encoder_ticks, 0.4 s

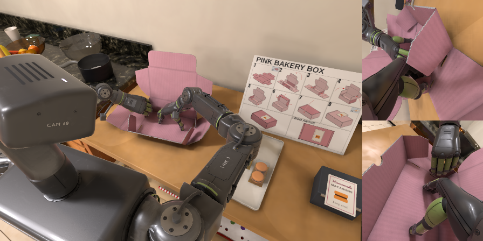R joints 80 15 -89 69 105 -52 -39, 528 56 15, 1 3 -100, 10 99 3, 96, tips 14 -12 122, 21 104 125, 4 107 125, -13 106 122, -28 104 102. L joints 79 58 -91 98 102 -33 -77, 548 195 33, 59 -3 -80, 6 100 0, 0, tips 17 -43 122, 21 -55 125, 3 -54 124, -12 -52 121, -27 -51 109. Torso joints 387. Base. Camera -79 -308 714, 64 33 -69, 40 -92 -7
2963,2217,1032,2834,3241,1451,1608,96,14,-12,122,21,104,125,4,107,125,-13,106,122,-28,104,102,2943,2709,1016,3165,3213,1668,1172,0,17,-43,122,21,-55,125,3,-54,124,-12,-52,121,-27,-51,109,387,0,0,2048

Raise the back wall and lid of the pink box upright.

3078,2210,966,2909,3201,1392,1836,84,15,-2,125,21,99,126,3,100,125,-13,101,122,-27,97,106,2936,2705,1013,3156,3215,1670,1165,0,19,-61,114,20,-39,118,4,-47,121,-12,-51,120,-28,-51,109,389,0,0,2048
